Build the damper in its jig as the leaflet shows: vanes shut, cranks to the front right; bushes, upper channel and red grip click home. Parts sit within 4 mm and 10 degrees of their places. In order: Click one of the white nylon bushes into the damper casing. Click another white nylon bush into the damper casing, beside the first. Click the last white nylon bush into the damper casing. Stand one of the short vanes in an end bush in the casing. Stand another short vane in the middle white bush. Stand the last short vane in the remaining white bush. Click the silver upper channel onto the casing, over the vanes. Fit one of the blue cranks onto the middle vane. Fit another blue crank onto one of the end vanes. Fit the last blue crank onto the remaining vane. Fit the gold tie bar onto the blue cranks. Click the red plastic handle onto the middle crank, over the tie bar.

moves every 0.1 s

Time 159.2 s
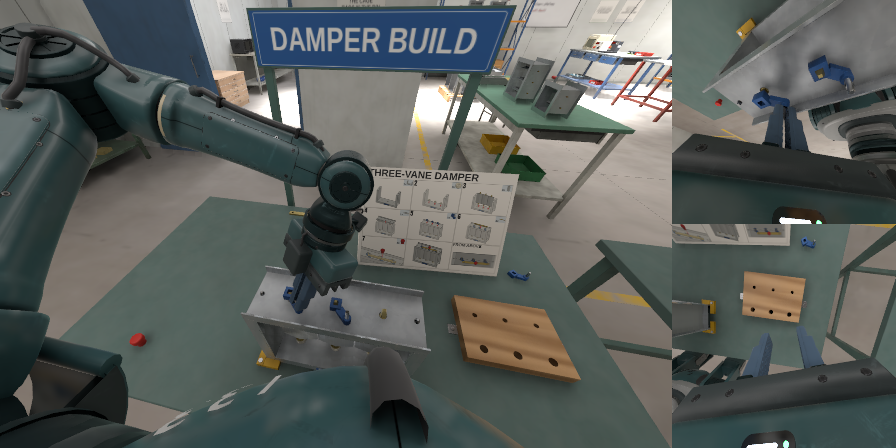C542 R619566286495595530599500516035e632543201 L485587296467591476558500418005e432514317 E511542

L500511501
L500507500
hold
hold
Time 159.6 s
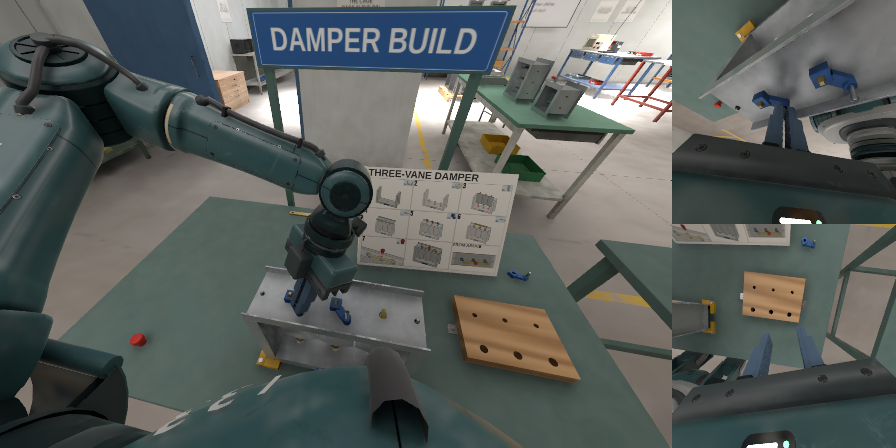C542 R619566287495595530599500516035e632543201 L485589296466591476558500418005e433516318 E511542

L500501500500499500519
L500500500
hold
hold
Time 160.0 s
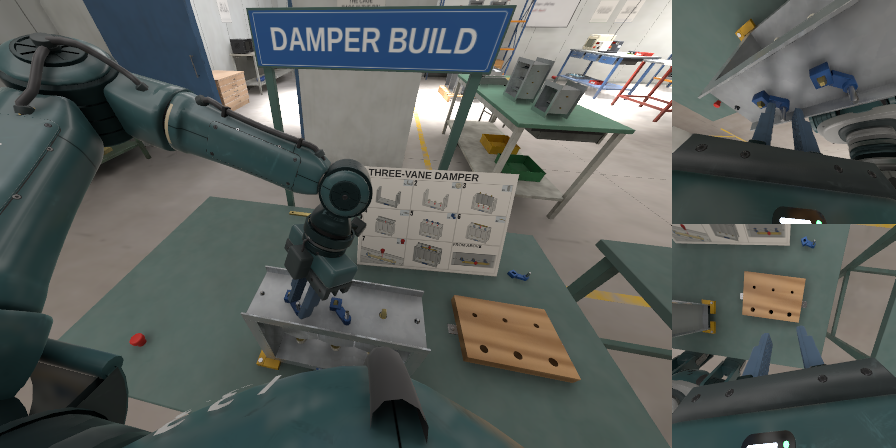C542 R619566286495595530599500516035e632543201 L485589296466591476558500419024e433516318 E511542

hold
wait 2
R502503505500501500500 L500494500e499494498
R504507512500503500497 L500487500e498490496
R507516520499505500500 L498480501501500499500
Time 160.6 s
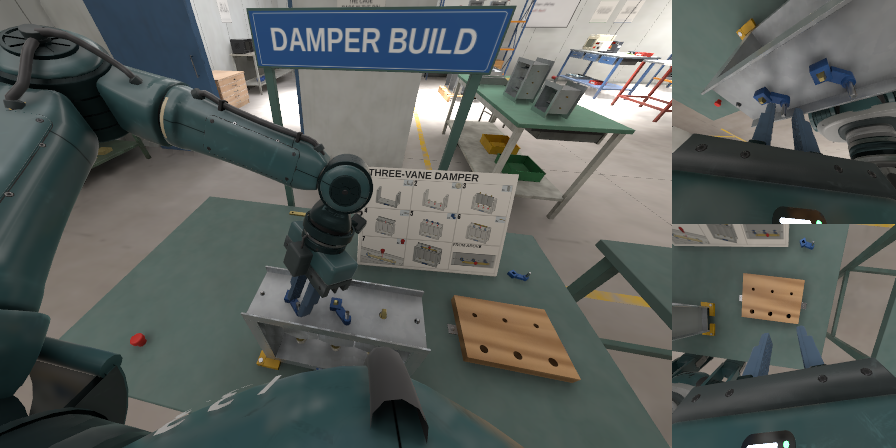C542 R619568289495595530599500514035e633542203 L485587296467591476558500419024e433514317 E511542

R510524526499507500500 L493477503501499498500
R512532532499509500500 L481479509503497495500
R514536535499510500500 L469484515506495492500
R514537536499510499500 L459487519508493491500
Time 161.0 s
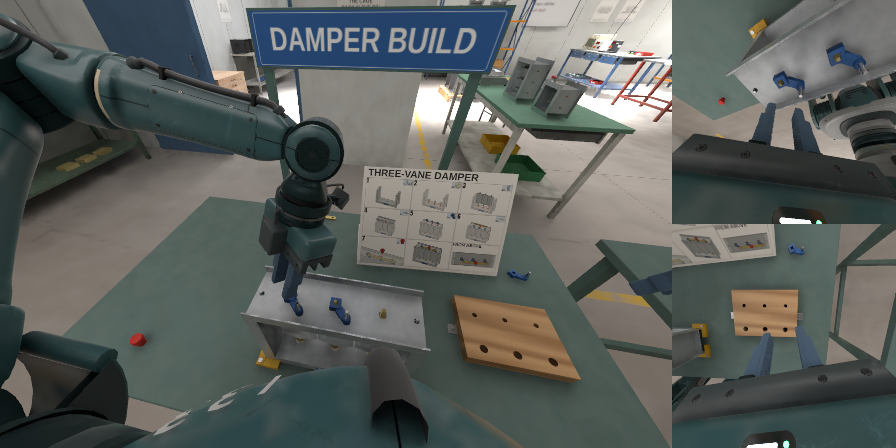C542 R624580302498596529600501502032e635541212 L478578299474594480562500421024e418511312 E511542

R514536536499511499500 L455487521508492490500e433506465
R515536537499511500500 L453487522509492490500
R515535538499511500500 L452488522510492490500
R515535539499510500500 L451489521510492491500
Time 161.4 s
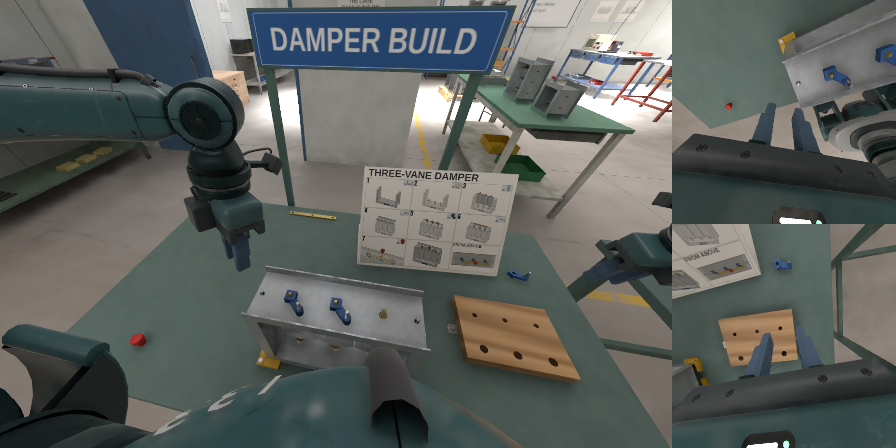C542 R631595317503596526599501486032e635541228 L459573308491599491570500429024e391516295 E511542

R514535539499510500500e496503543 L451489520510492491500
R515536538499511500500 L450489519510492492500
R515535538499511500500 L450490518511491492500
R514536538499510500500 L449491517511491492500
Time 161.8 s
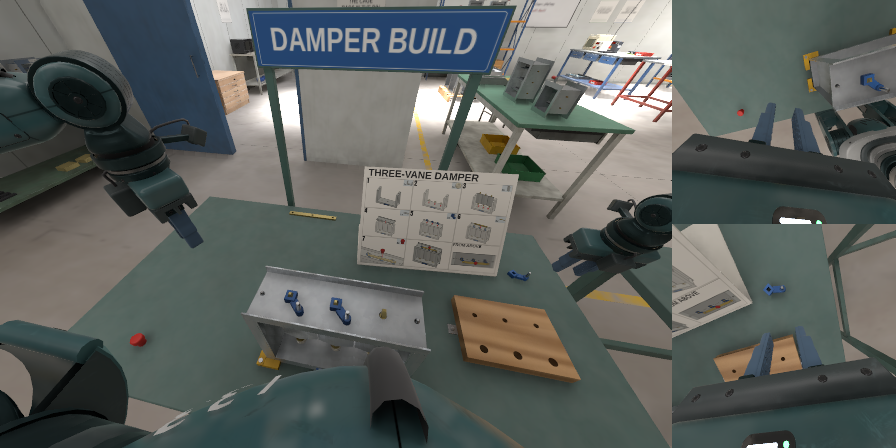C542 R637610333506597523596501472032e632544246 L439569317505600506578499438024e374531274 E511542

R513536538499510500500 L449492517511492492500
R512535533499510500500 L452494516511493493500
R510532527500508500500 L458496515510493495500
R506525517500505500500 L469499511507495497500
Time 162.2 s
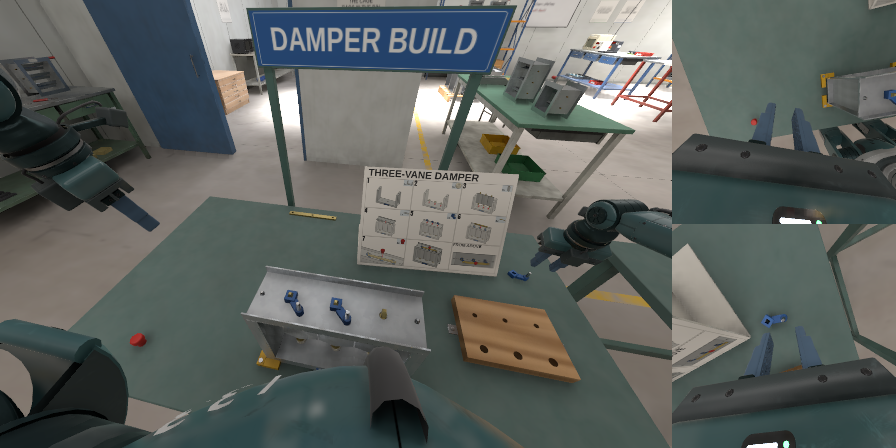C542 R642625347508598520591501459032e624551264 L419566323514596522585500447024e369544258 E511542

R503517507 L481502507504497498500e499513488
R501508502 L492502503502498499500e500510496
L498500501e500505500
hold
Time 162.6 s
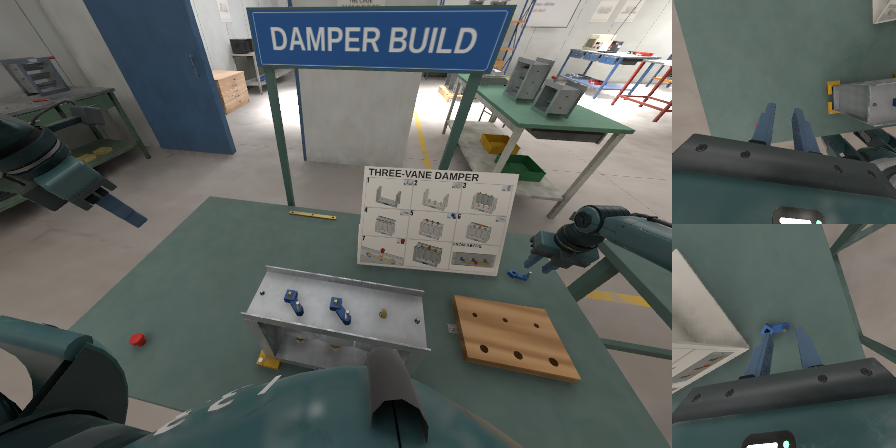C542 R642630349509598520591501458032e621554268 L414566325516595526586500449024e369548255 E511542

hold
R500505500
R500511500
R500516500
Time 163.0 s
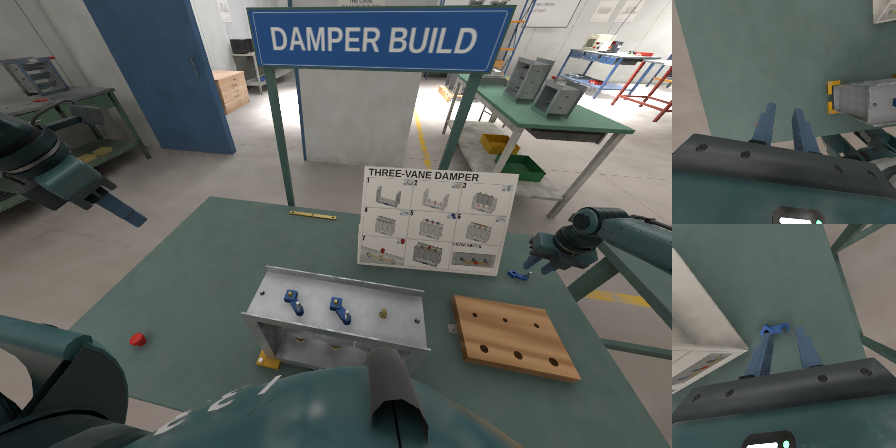C542 R642632349509598520591501457032e621555268 L414566325516595526586500449024e369548255 E511542

R500518501e493506506
R500517501
R501514501501500500500
R500509500
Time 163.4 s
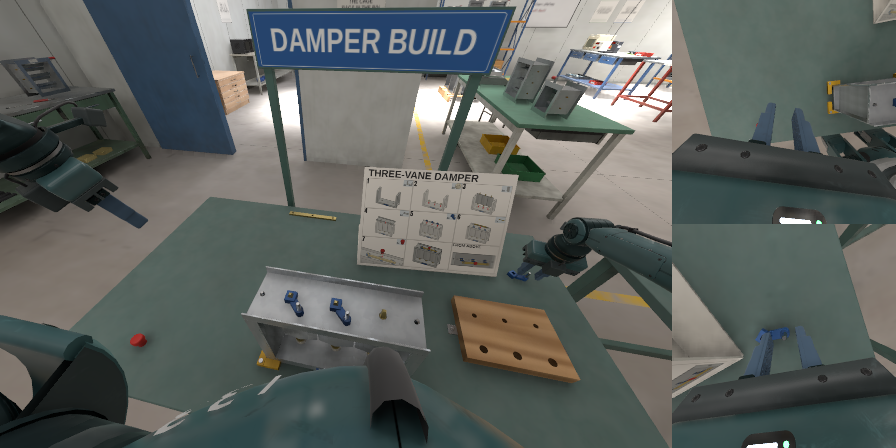C542 R642639349509597520591501458032e618559270 L414566325515595526586500449024e369548255 E511542

hold
hold
R501499500500500500468
hold
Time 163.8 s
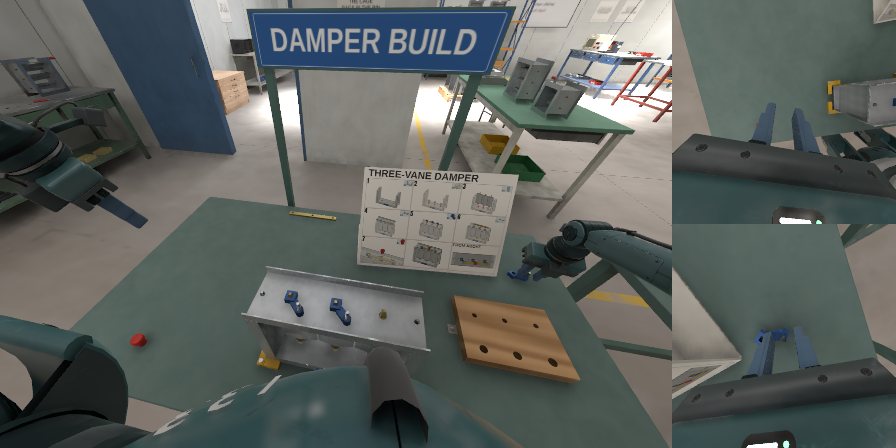C542 R643640349509597521591501458024e618559270 L414566325516595526586500449024e369548255 E511542

R500500500
hold
hold
hold
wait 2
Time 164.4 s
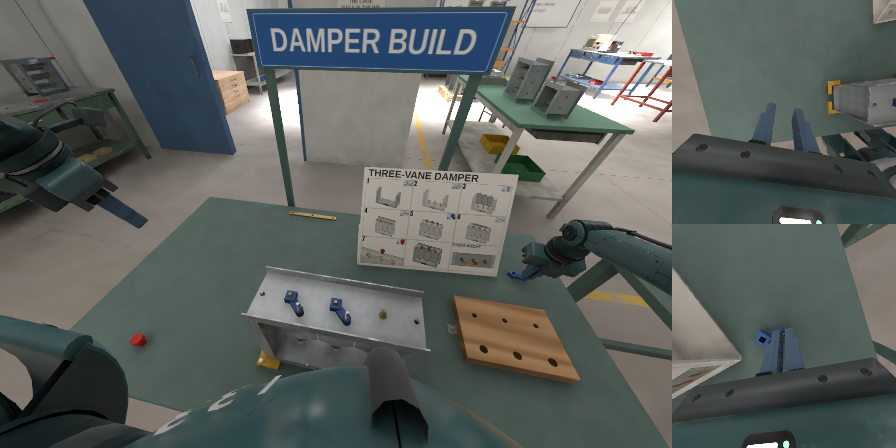C542 R643640349509597521591501458006e618559270 L414566325516595526586500449024e369548255 E511542

R499494499
R497487497500501500500
R487478492500502500500
R476473485500504500500
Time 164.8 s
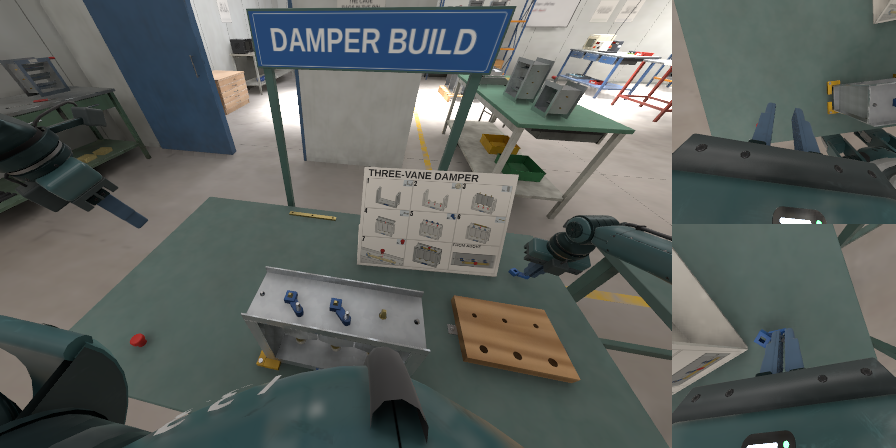C542 R639633347509597521590501456006e621556267 L414566325515595526586500449024e369548255 E511542

R467470479500505500500
R463470475499506501500
R460470474499506501500
R460470475500506500500e510484481
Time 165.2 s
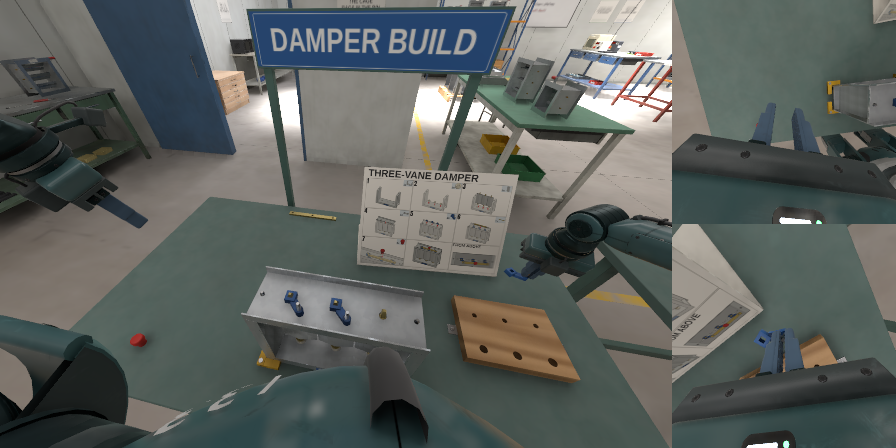C542 R623621337511597520586501448006e629548255 L414566325515595526586500449024e369548255 E511542

R459470475500506500500e508485483
R459471475499506501500e505488489
R459472475499506501500e504489492
R458471477500506500500 L500500500
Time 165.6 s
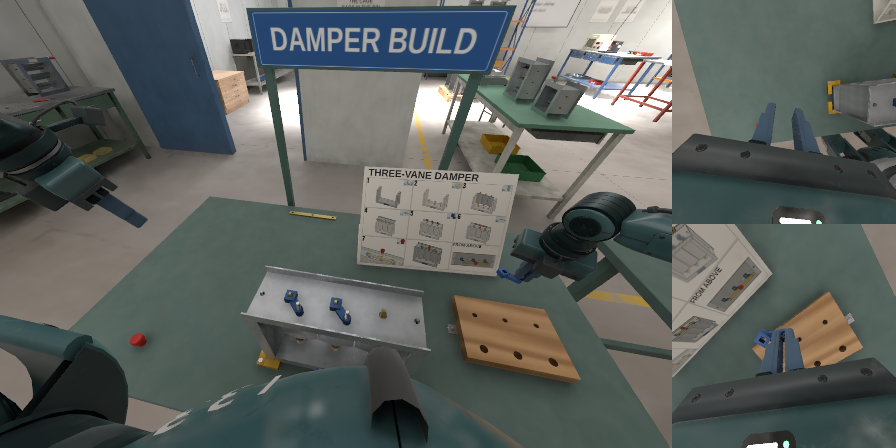C542 R606608326512597519581501441006e631542249 L414566325515595526586500449024e369548255 E511542

R458471477500506500500
R457471478499506500500
R457472478499506501500
R456473479499506501500
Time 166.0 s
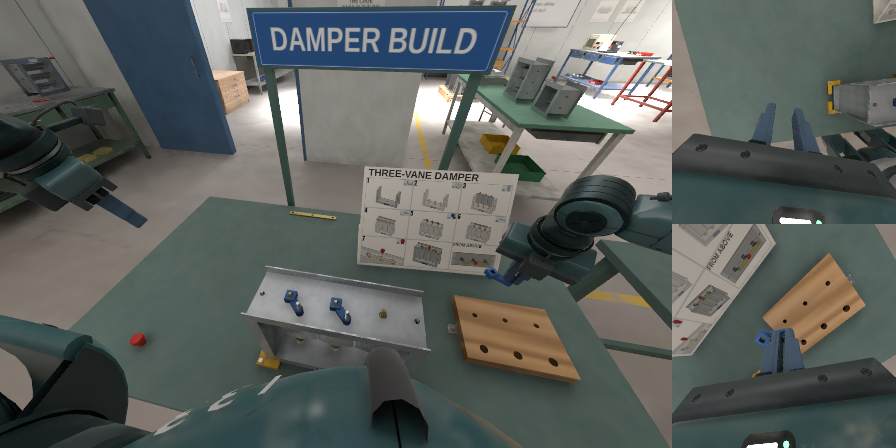C542 R588596317513598517575501434006e631538250 L414566325515595526586500449024e369548255 E511542

R456473479500506500500
R456473480500506500500
R455475480500506500500e485484527
R454477480499506501500e483482529
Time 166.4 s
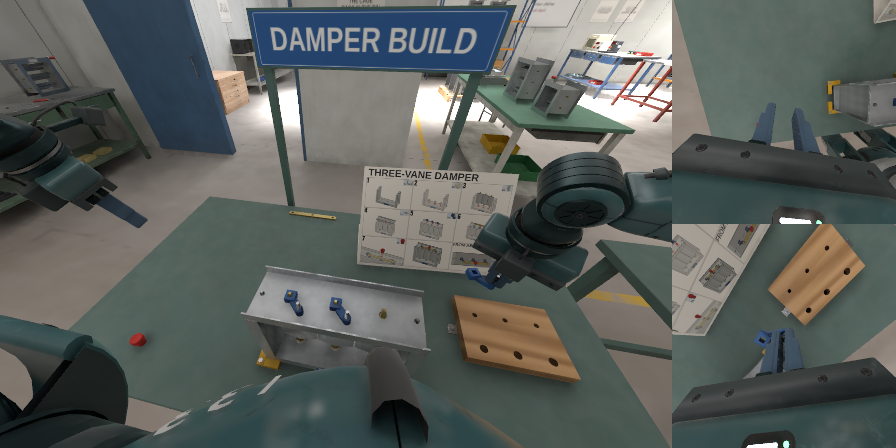C542 R569585308515598516569501428006e627533259 L414566325515595526586500449024e369548255 E511542

R453479480499506500500e477482534
R452482480500507500500e473483536
R451486479500507500500e468483537
R451489479500506501500e462484536
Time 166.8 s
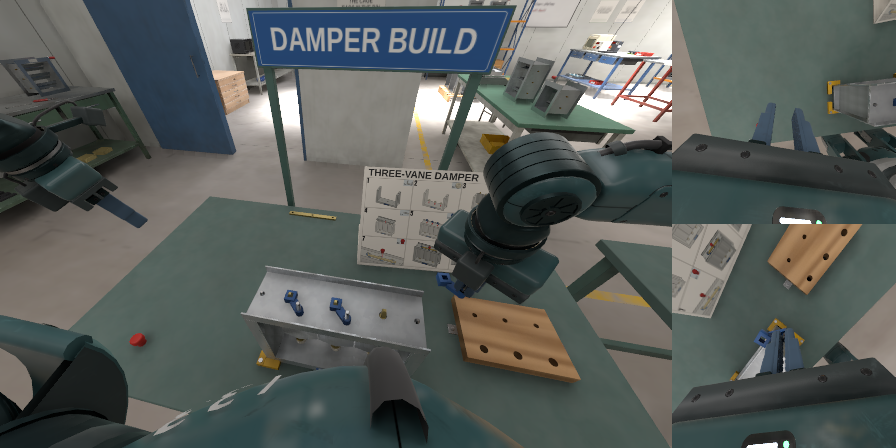C542 R549578299517598514562501422006e615526274 L414566325515595526586500449024e369548255 E511542

R450493480500506501500e458484535
R450497480500506501500
R456501483500505501500
R465505486500503501500
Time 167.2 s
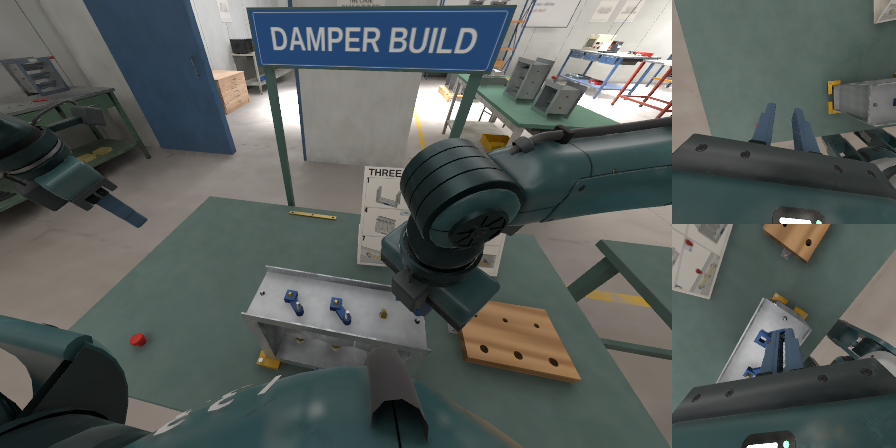C542 R529577291517598513556501417006e597520288 L414566325515595526586500449024e369548255 E511542

R479510491
R490512496
R497508499
hold
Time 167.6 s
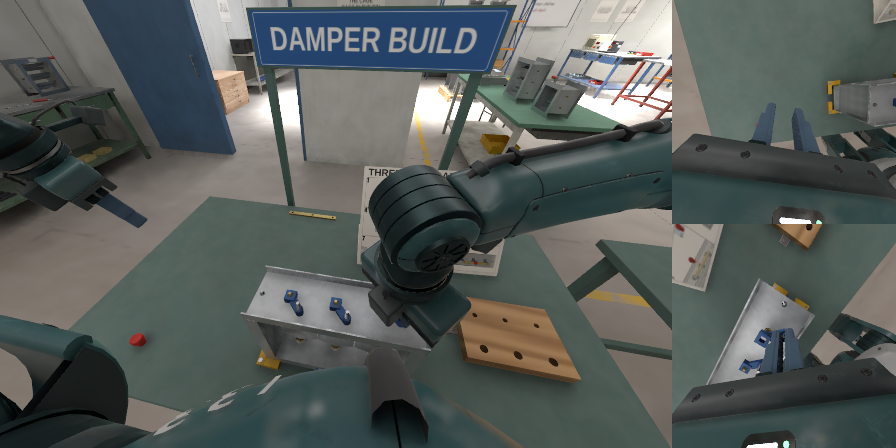C542 R525581289517598513556501417006e590521292 L414566325515595526586500449024e369548255 E511542

hold
hold
R500505501500501500500
R500510501
R500513500
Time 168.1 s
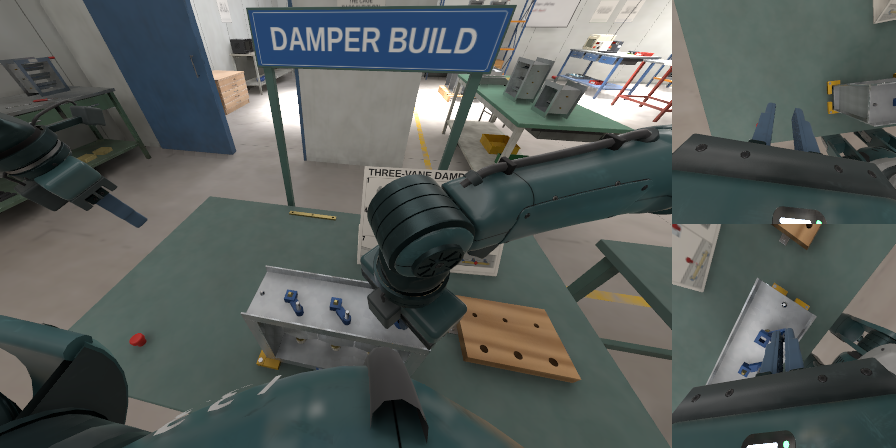C542 R525584290517598513555501417006e590522292 L414566325515595526586500449024e369548255 E511542

R500514500
R500513500
R500511500
R500507500
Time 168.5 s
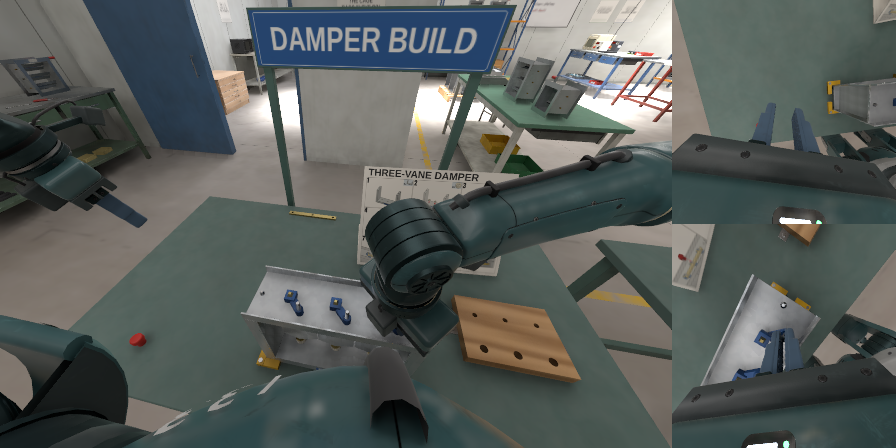C542 R525589290517598513555501417006e590525293 L414566325516595526586500449024e369548255 E511542

hold
hold
R500501500500500500519
R500500500
hold
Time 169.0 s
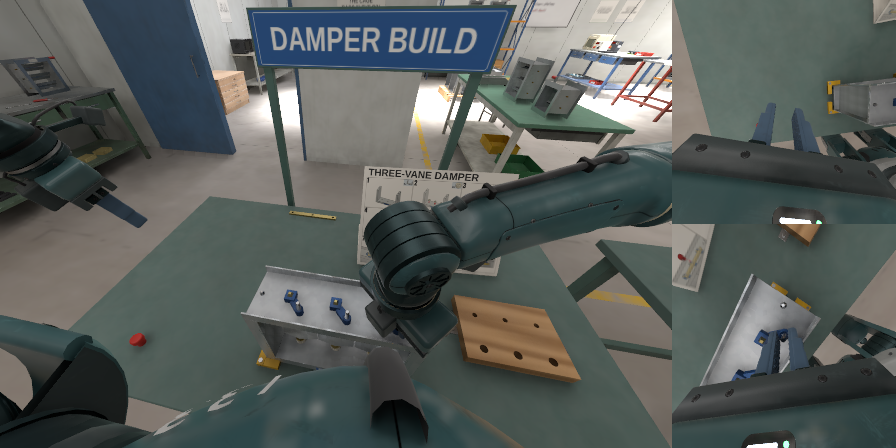C542 R525589290517598513555501417018e589526293 L414566325515595526586500449024e369548255 E511542

hold
hold
hold
hold
R500494500
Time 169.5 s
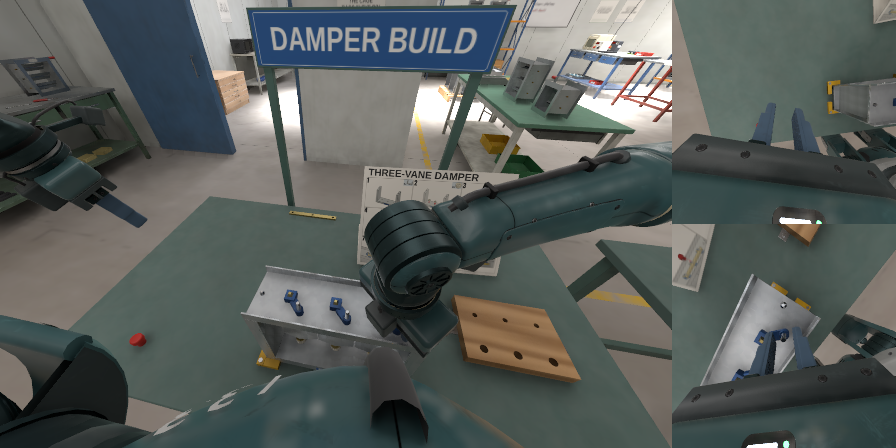C542 R525589290517598513555501417025e589525293 L414566325515595526586500449024e369548255 E511542

R500487500
R499479502
R496473505
R487469513
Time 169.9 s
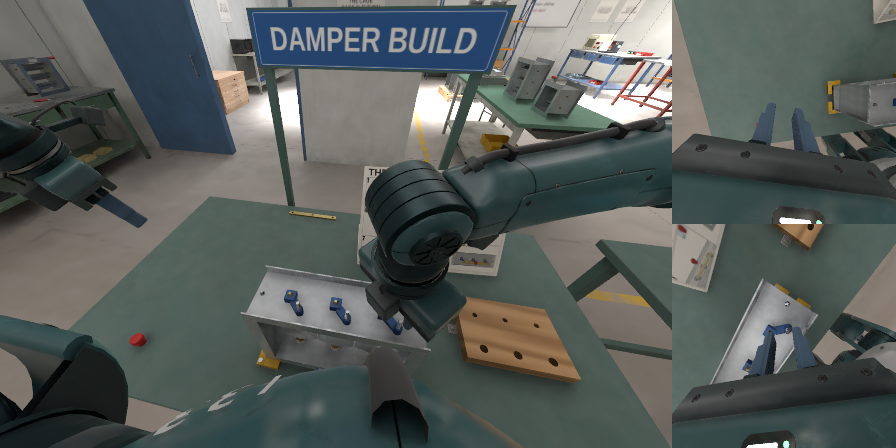C542 R524579291517598513555502417025e589521292 L414566325515595526586500449024e369548255 E511542

R479468520e481481502
R478466521e479471498
R483465517e484469494
R496467506500500500500e495473489
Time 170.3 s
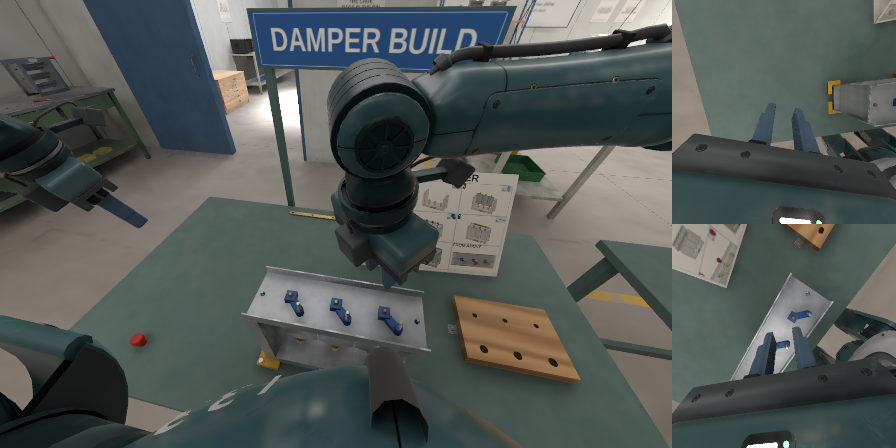C542 R516565299517598512555501417025e582511291 L414566325516595526586500449024e369548255 E511542

R508473494e507473483
R517486485e516481483
R521502480
R518519482
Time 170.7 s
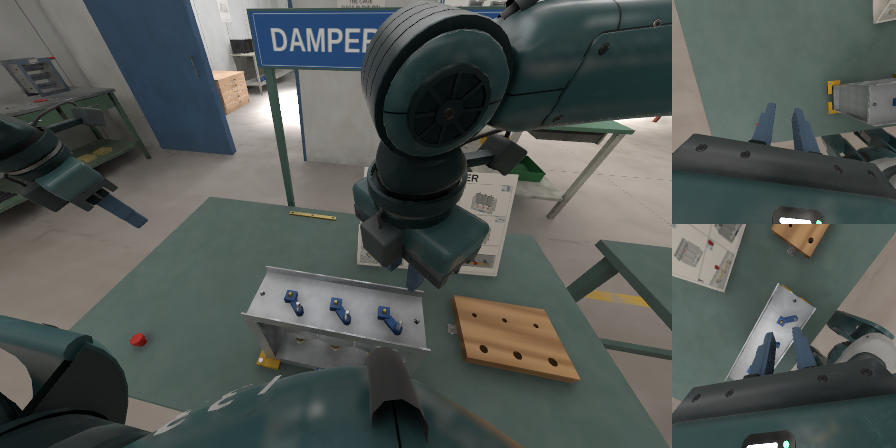C542 R523561292517598513556502417025e588504285 L414566325516595526586500449024e369548255 E511542

R512529487
R506526493
R502518497
R500509500
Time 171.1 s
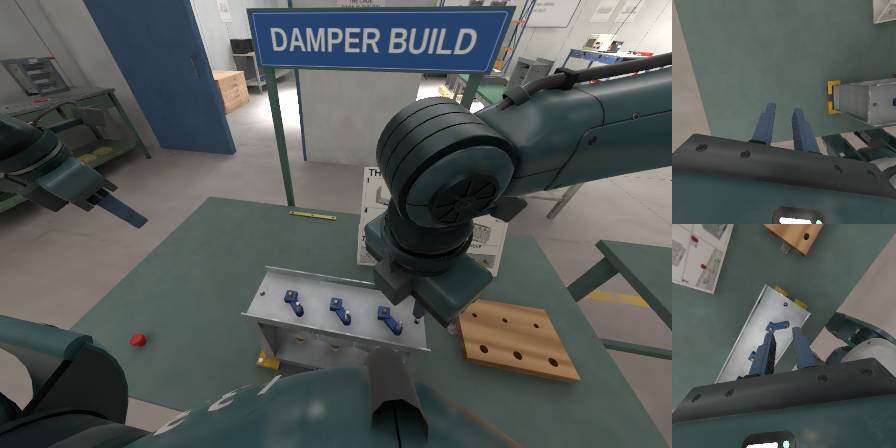C542 R525571290517598513555501417025e590508286 L414566325516595526586500449024e369548255 E511542

R500503500
R500500500
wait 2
B499501496
B497503490
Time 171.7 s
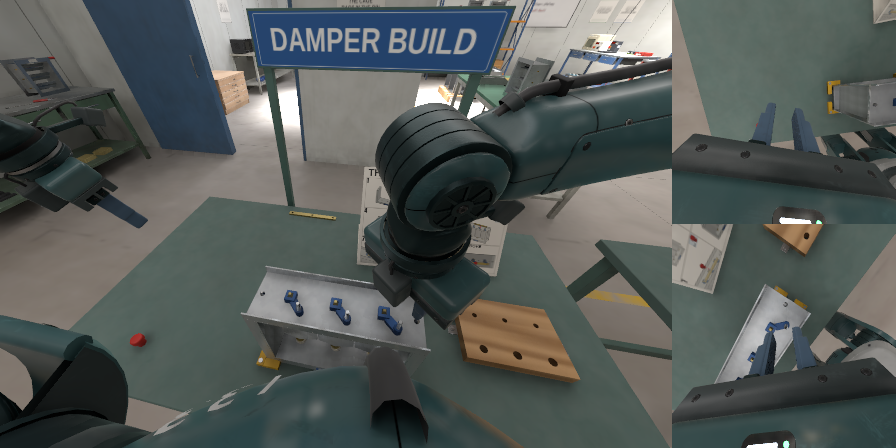C542 R525571290517598513555501417025e590508287 L414566325515595526586500449024e369548255 E511542

B494504483
B491506476
B489508469
B488510463
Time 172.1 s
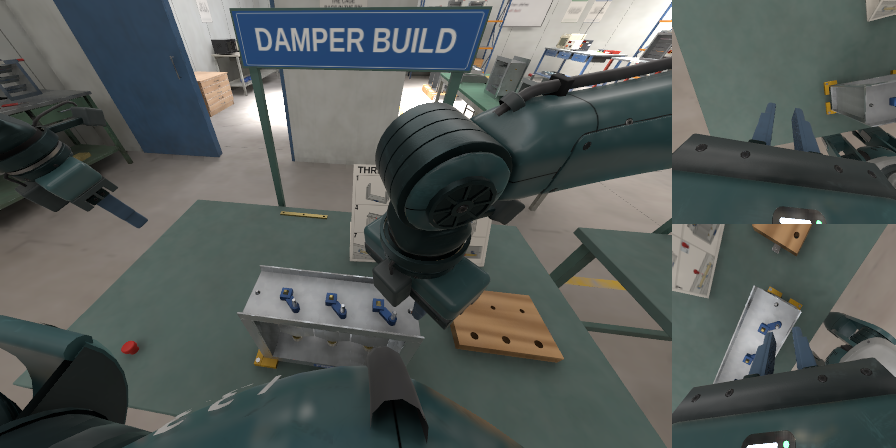C542 R525571290517598513555501417025e590508287 L414566325515595526586500449024e369548255 E511542

B486511457
B484513450
B482515444
B480516439
